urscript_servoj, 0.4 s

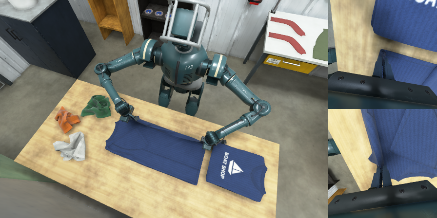R joints 76 54 -83 108 -93 93 -36, 407 -239 915, -15 0 -99, 99 -1 -15, 4. L joints 78 62 -97 106 85 -80 -46, 393 297 857, -14 -1 -99, 99 -1 -14, 5. Torso joints 409. Base. Camera 765 163 1936, -43 -18 -88, -34 94 -3
servoj([1.3180, 0.9408, -1.4555, 1.8789, -1.6235, 1.6192, -0.6323]) # right
rq_move(245) # right
servoj([1.3533, 1.0802, -1.6904, 1.8564, 1.4900, -1.3985, -0.7961]) # left
rq_move(244) # left
set_torso([0.409])
set_base([0.000, 0.000, 0.0000])

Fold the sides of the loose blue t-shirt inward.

servoj([1.2977, 0.8292, -1.4716, 1.6517, -1.6092, 1.6330, -0.7461]) # right
rq_move(240) # right
servoj([1.3491, 1.0080, -1.6887, 1.7392, 1.5459, -1.4506, -0.8466]) # left
rq_move(240) # left
set_base([0.000, 0.000, 0.0001])
